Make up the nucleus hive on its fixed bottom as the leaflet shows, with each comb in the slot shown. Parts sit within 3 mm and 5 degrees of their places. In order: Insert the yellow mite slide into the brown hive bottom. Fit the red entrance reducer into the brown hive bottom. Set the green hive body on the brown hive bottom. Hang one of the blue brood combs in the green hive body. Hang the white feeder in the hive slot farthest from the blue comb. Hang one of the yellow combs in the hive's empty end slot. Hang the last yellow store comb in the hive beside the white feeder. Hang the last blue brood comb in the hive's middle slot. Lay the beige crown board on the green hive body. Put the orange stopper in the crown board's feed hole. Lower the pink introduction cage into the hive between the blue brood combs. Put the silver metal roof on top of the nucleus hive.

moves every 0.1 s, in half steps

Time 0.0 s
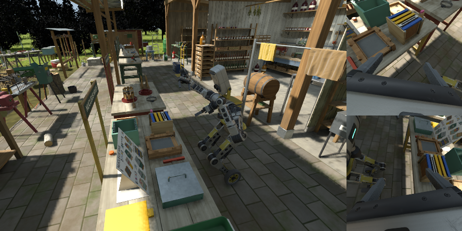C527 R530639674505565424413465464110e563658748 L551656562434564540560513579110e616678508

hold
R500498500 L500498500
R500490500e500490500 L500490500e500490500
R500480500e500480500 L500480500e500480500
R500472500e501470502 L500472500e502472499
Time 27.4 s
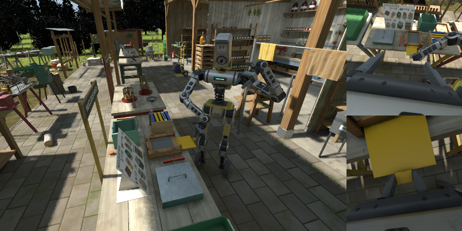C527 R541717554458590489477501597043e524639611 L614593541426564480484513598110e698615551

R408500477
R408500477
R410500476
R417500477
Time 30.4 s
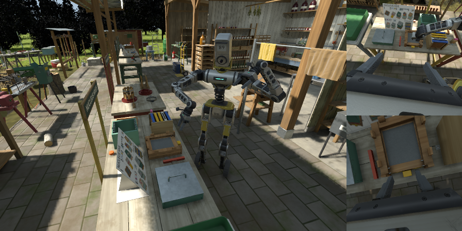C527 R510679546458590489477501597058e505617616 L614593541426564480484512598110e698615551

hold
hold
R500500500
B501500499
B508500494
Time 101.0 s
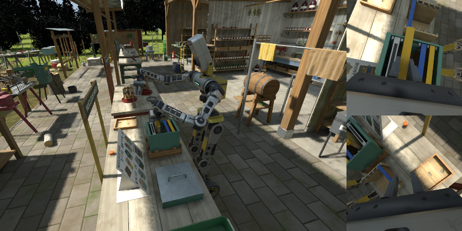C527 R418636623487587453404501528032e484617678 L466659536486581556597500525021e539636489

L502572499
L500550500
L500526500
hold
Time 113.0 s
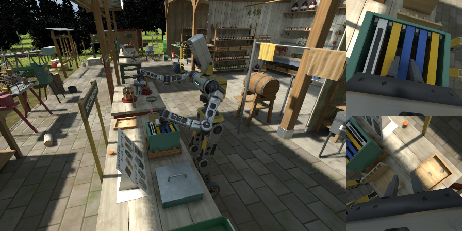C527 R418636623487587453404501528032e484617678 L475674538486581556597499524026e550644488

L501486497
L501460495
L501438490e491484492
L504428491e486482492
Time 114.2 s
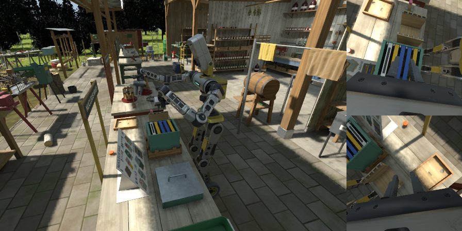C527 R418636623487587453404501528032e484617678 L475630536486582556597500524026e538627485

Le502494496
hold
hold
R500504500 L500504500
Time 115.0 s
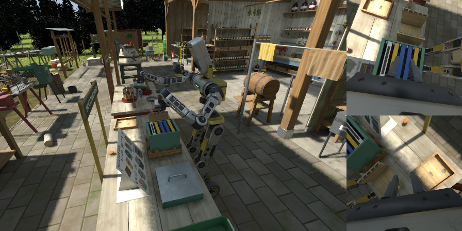C527 R418643623487587453404501528032e484623678 L475637536486581556597499524026e539631484

R500548500e501544502 L500548500e503544498
R500546500e500544500 L500546500e502544499
R500542500e500542500 L500542500e500542500
R500540500e500540500 L500540500e498540501
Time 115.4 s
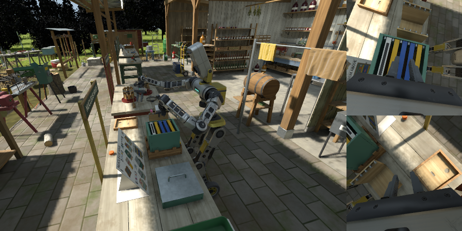C527 R418653623487587453404501528032e484633679 L475648536486581556597499524026e539641484

R500538500e500540500 L498538501e498540501
R500538500e500540500 L498540501e498540501
R500540500e500540500 L500540500e500540500
R500540500e500540500 L500540500e500540500
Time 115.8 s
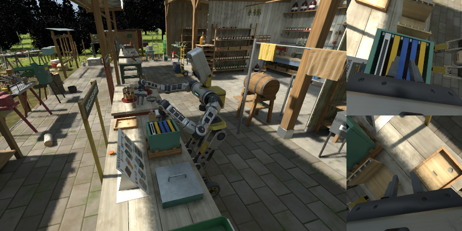C527 R418662623487587453404501528032e484641679 L475656536486581556597500524026e539650484

R500538500e500540500 L500538500e500540500
R500534500e499538498 L500534500e497538499
R500522500e496530498 L500522500e496530500
R500510500 L500510500
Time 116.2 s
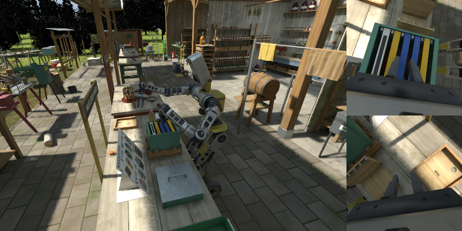C527 R418668623487587453404501528032e484649678 L475663536486581556597499524026e538658484

hold
hold
hold
hold
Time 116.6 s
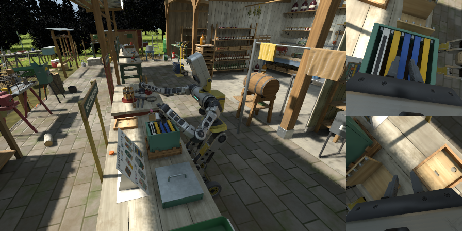C527 R418668623487587453404501528032e484650678 L475663536486581556597499524026e538658484

R500476500500500500510
R500450500
R502446499
R500458500
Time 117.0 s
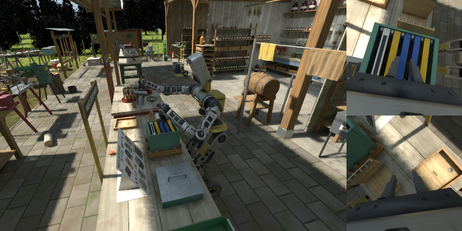C527 R418659623487587453404501528042e482645677 L475663536486581556597500524026e538658484

R500476500
hold
hold
hold
B500500502
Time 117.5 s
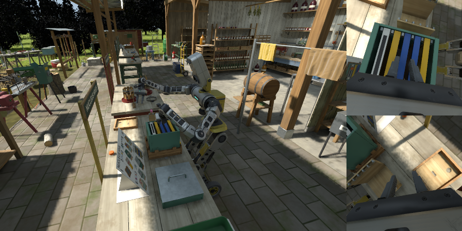C527 R418657623487587453404501528042e482644676 L475663536486581556597499524026e538658484

B500500506
R500500500 B499500512
B498500519
B498500526
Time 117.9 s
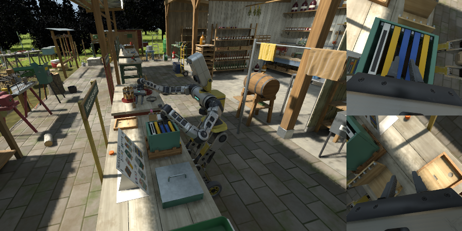C527 R417657616490587452403501523042e479644673 L479663532484581556596499529026e543658483

R501500497 L502500499 B498500532
L501500497 B498500537
B498500543
B497500549
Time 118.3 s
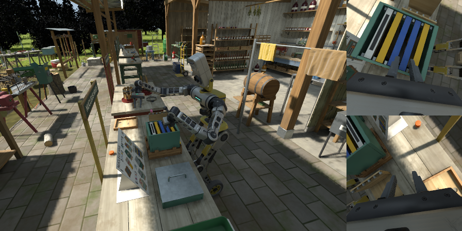C527 R417657597495587451401501511042e473644662 L488663520477581553592499540026e557658480

B496500554
B496500559
B496499564
R499500498 B496499568
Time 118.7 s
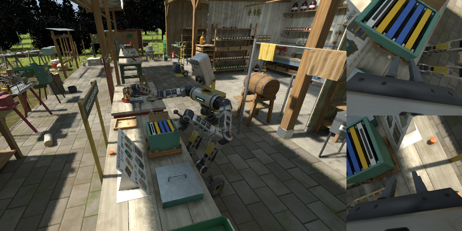C527 R422657568505587451400501493042e465644643 L506663506468581548583500556026e580658479

L502500499500498500500 B496500571
B496500574
B495500577
R500500500 B495500579
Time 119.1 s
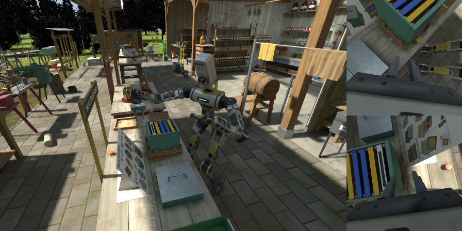C527 R435657534516587454405501470042e459644617 L531663493457581539567500574026e609658484

B495499581
B495499583
R500500500 B495500584
B495500584
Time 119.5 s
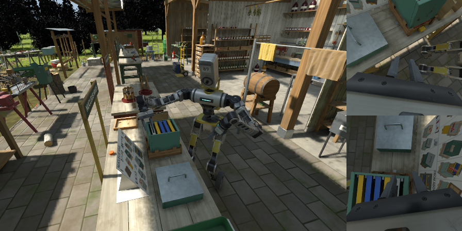C527 R459657501527587459415501447042e461644588 L562662486448581527546500589026e639658496

B495500584
R498500501500500500500 B494499583
B494499581
B495500580
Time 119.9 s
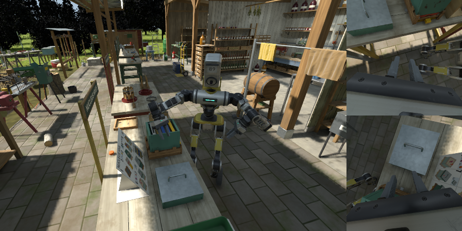C527 R489657476536587467431502427042e469643560 L593662487443581513522500598026e665658517

B496500578
B496500575
B495500571
B495500568
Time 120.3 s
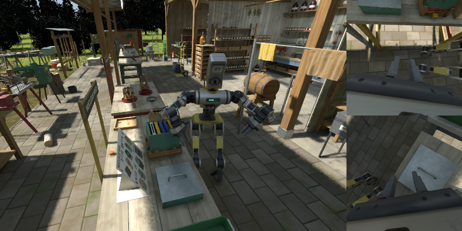C527 R521657460543587477449501414042e483643537 L620663494442581500500500600026e684658540

B496499564
B497499560
R498500501 L497500499 B497500555
B497500550
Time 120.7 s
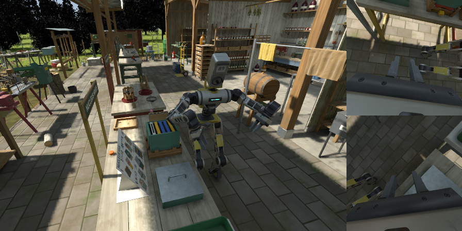C527 R548657453546587484466501406042e498644521 L639663504443581490482500598026e694658561

B497500544
R497500499 B497500538
B498500533
B499500527
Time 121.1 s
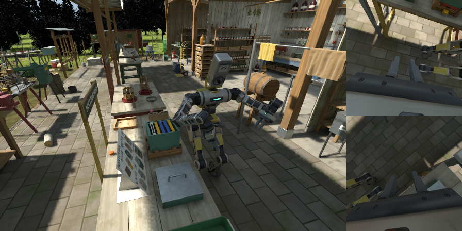C527 R566657451548587490477501403042e509644513 L650662512444581483471500596026e699658576

B499500520
R498500501 L497500499500502500500 B499500513
R497500502 L497500499 B499500507
B497500500
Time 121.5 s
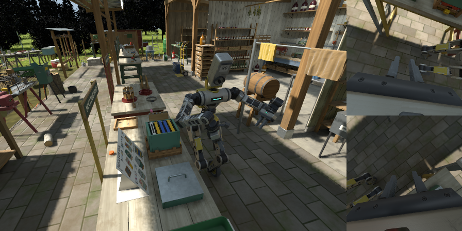C527 R571657451548587491480501402042e513644510 L653663515445581482468500595026e700658582

B489500490
B476500479
R497498502 B463501469
L497498502 B453502461
